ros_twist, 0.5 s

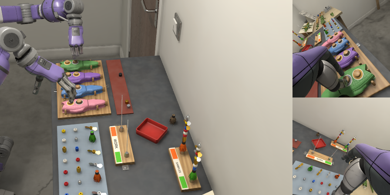R 521 -255 302, 0 0 -100, 100 0 0, 96, tips 15 -12 123, 21 106 124, 4 106 125, -13 107 122. L 459 273 76, 0 0 -100, -27 96 0, 3, tips 16 -33 124, 16 -59 125, 6 -44 69, -10 -41 61. Base. Camera 828 -1165 1088, -2 76 -65, 100 7 6

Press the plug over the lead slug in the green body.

right_twist: {linear: {x: 0.000, y: 0.000, z: 0.000}, angular: {x: 0.00, y: 0.00, z: 0.00}}
right_gripper: {position: 0.096}
right_thumb: {thumb_x: 0.000, thumb_y: 0.000, thumb_z: 0.000}
right_index: {index_x: 0.000, index_y: 0.000, index_z: 0.000}
right_middle: {middle_x: 0.000, middle_y: 0.000, middle_z: 0.000}
right_ring: {ring_x: 0.000, ring_y: 0.000, ring_z: 0.000}
left_twist: {linear: {x: 0.000, y: -0.001, z: -0.030}, angular: {x: 0.00, y: 0.00, z: 0.00}}
left_gripper: {position: 0.005}
left_thumb: {thumb_x: -0.002, thumb_y: 0.004, thumb_z: 0.001}
left_index: {index_x: 0.000, index_y: -0.005, index_z: 0.002}
left_middle: {middle_x: 0.000, middle_y: 0.000, middle_z: 0.006}
left_ring: {ring_x: 0.000, ring_y: 0.002, ring_z: 0.008}
cmd_vel: {linear: {x: 0.000, y: 0.000}, angular: {z: 0.000}}
